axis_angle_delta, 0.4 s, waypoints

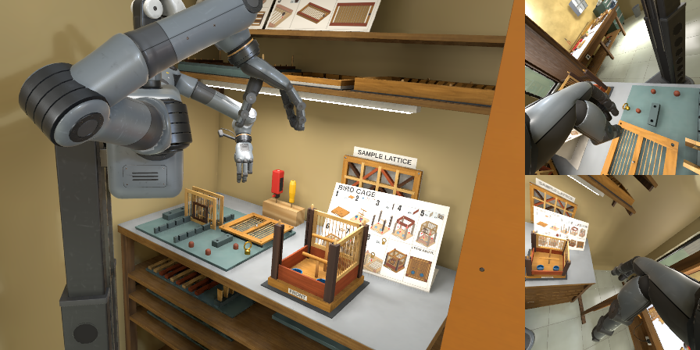R 301 -241 1441, 0 0 -100, 100 0 0, 96, tips 17 -13 122, 29 106 123, 6 107 125, -18 107 121. L 373 471 1096, 1 4 -100, 1 100 4, 17, tips 16 -30 124, 25 -64 125, 6 -63 125, -13 -40 67. Camera 94 -1092 1588, 22 93 -29, 98 -21 6

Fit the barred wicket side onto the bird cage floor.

right position: 0.0 0.0 0.0; rotation: -0.30 -0.09 -0.95 0.1; thumb: 0.0 0.0 0.0; index: 0.0 0.0 0.0; middle: 0.0 0.0 0.0; ring: 0.0 0.0 0.0
left position: -7.4 7.0 -2.4; rotation: -0.10 0.05 -0.99 25.4; gripper: 1.8; thumb: 0.0 0.0 0.0; index: 0.1 -0.1 0.0; ring: 0.0 0.0 0.0
